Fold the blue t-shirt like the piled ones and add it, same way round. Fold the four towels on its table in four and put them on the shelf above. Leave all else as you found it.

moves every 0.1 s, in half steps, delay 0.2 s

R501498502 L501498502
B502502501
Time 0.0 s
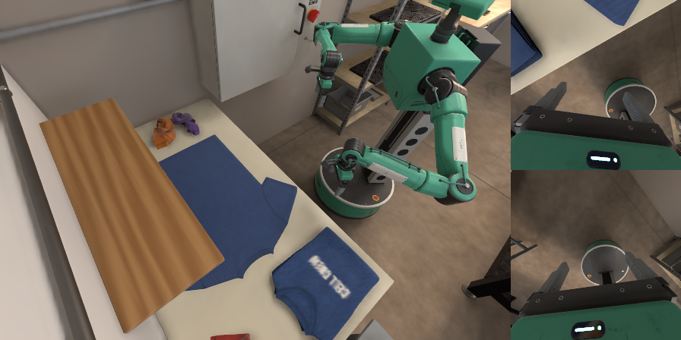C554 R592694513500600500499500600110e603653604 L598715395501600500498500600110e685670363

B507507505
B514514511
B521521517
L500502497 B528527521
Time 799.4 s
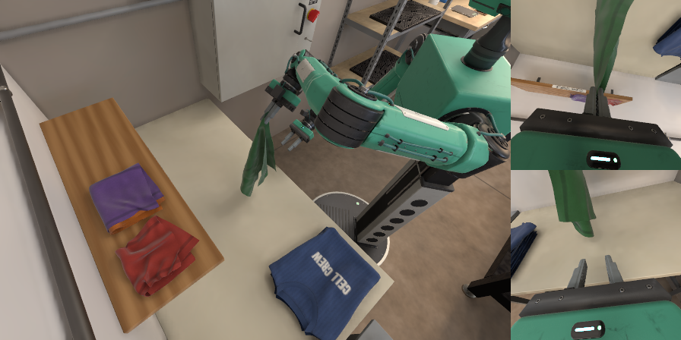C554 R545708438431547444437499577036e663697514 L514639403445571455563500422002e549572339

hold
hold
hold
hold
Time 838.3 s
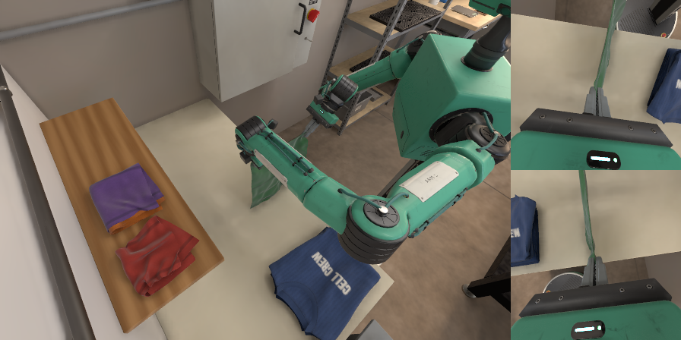C554 R556668420454586478438486577002e603677503 L509668381510596525563513423002e559598295

R474526536507502493500 L475524538
R473524537506500495500 L475524538
R475524538505500496500 L475524538501500502500
R477524536504502499500 L474524536
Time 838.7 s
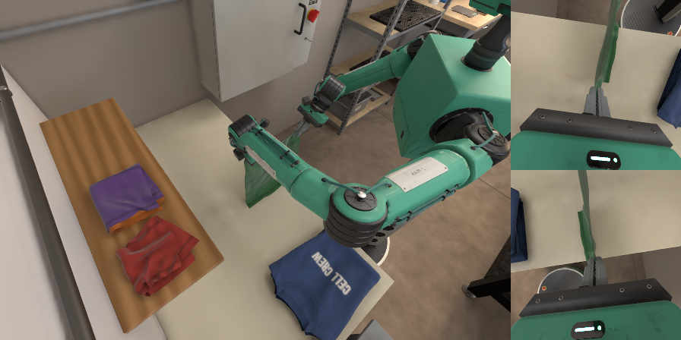C554 R549675428459590483438486577002e605675509 L502675390510596524562513423002e553602306

R475524538504502499500 L476524535502500503500
R474526536 L477524536e481516548
R474526536504500499500 L475524538502500503500e482514550
R474526536504500499500 L474526536502500503500
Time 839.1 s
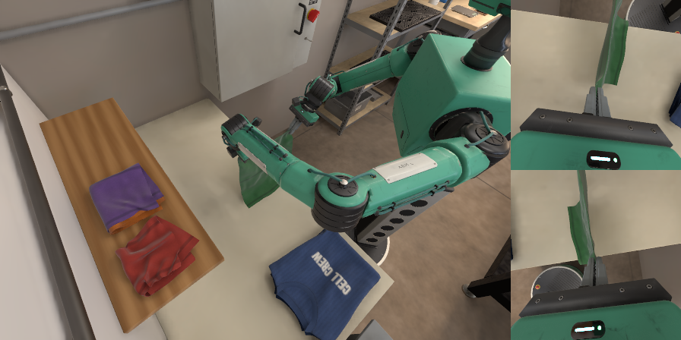C554 R543680436460591486438485577002e607674514 L496681397509596526562515423002e549606315

R476526535504500499500 L476528535502500503500
R476528535504502502500 L476526535502500503500
R475528533505502504500 L476528535505500504500
R477530534505500504500 L475528533505500504500
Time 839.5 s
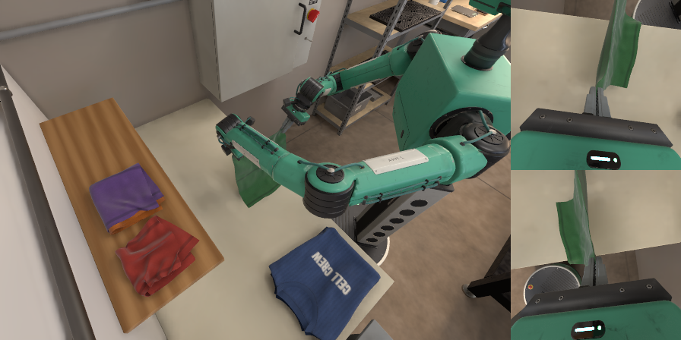C554 R538685442461591488438483576002e609673517 L491686404508596527562517423002e547609321

R477530534504500505500 L476530532504500505500
R476530532504500505500 L477528534504500505500
R477530534e512510503 L477530534504500505500
R477528534505500504500e511512502 L476528532505500504500
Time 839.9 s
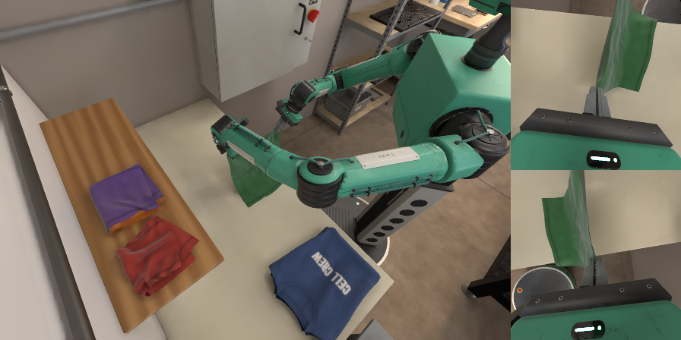C554 R531693450458591492439479576002e612673522 L484694412505595530561521424002e545617333

R476528532506500505500e508506504 L476530532506500505500
R475528533507500507500 L475528533507500507500
R475530533507500507500 L477530534509498509500
R475530533509500509500 L476528535509498509500e505528551
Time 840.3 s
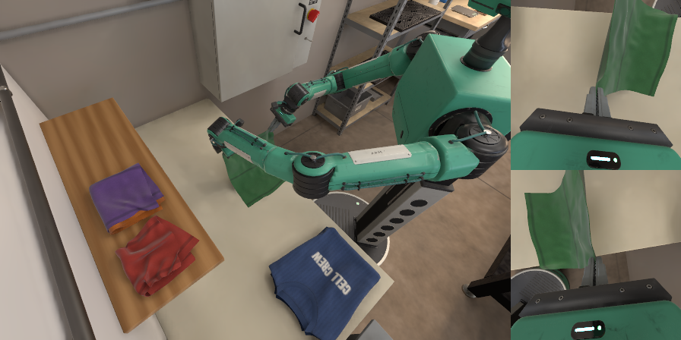C554 R526700457456590495439474575002e615675523 L478701419503594534560525424002e545623342

R475528533509500509500 L475530533509500509500e506530560
R476528535510500507500 L476528535509500509500
R478526531509500506500 L479526530507500507500
R487516517 L488514518506500505500
